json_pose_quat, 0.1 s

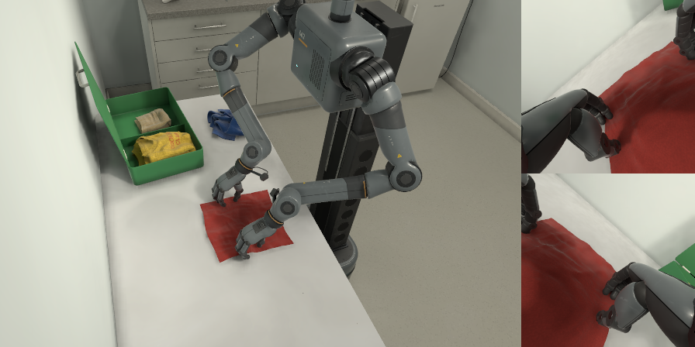R 418 65 17, -1 0 -100, 100 1 -1, 31, tips 17 24 124, 26 70 125, 6 72 124, -15 72 121. L 415 280 17, 1 0 -100, -100 -1 -1, 39, tips 17 -20 124, 26 -75 125, 6 -75 125, -15 -73 121. Base. Camera 724 977 1106, -30 -65 -70, -93 38 5
{"right": {"position": [0.418, 0.065, 0.017], "rotation": [0.003, -0.705, -0.710, 0.000], "gripper": 0.031, "thumb": [0.017, 0.024, 0.124], "index": [0.026, 0.070, 0.125], "middle": [0.006, 0.072, 0.124], "ring": [-0.015, 0.072, 0.121]}, "left": {"position": [0.415, 0.280, 0.017], "rotation": [0.002, -0.709, 0.705, -0.002], "gripper": 0.039, "thumb": [0.017, -0.020, 0.124], "index": [0.026, -0.075, 0.125], "middle": [0.006, -0.075, 0.125], "ring": [-0.015, -0.073, 0.121]}, "base": [0.000, 0.000, 0.000]}

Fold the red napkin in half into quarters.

{"right": {"position": [0.419, 0.065, 0.015], "rotation": [0.004, -0.705, -0.709, 0.001], "gripper": 0.038, "thumb": [0.017, 0.020, 0.124], "index": [0.026, 0.074, 0.125], "middle": [0.006, 0.075, 0.125]}, "left": {"position": [0.415, 0.281, 0.014], "rotation": [-0.001, -0.709, 0.705, 0.001], "gripper": 0.022, "thumb": [0.018, -0.034, 0.121], "index": [0.025, -0.065, 0.123], "middle": [0.006, -0.071, 0.124], "ring": [-0.015, -0.069, 0.121]}}
